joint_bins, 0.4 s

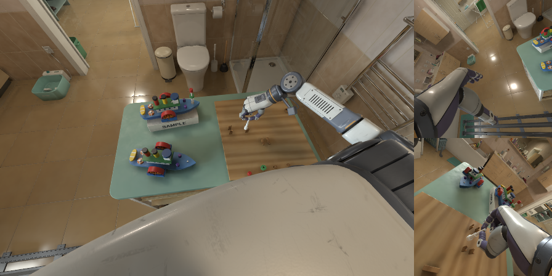R joints -3 60 -4 100 96 -68 -66, 429 -358 137, 3 8 -100, 36 93 9, 0, tips 18 36 106, 19 53 108, 7 44 64, -10 43 57, -22 41 52. L joints -49 78 99 113 94 -103 11, 337 506 532, 0 0 -100, -100 0 0, 96, tips 15 12 123, 21 -106 124, 4 -106 125, -13 -107 122, -28 -104 102. Torso joints 872. Base. Head -23 60. Camera 111 -26 707, 46 -19 -87, -39 -92 0

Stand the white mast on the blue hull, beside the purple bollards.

168 107 85 142 114 100 122 0 128 128 128 128 128 128 128 128 128 128 128 128 128 128 128 128 128 128 128 128 128 128 255 128 128 128 128 128 128 128 128 128 128 128 128 128 128 128 128 128 128 128 128 128
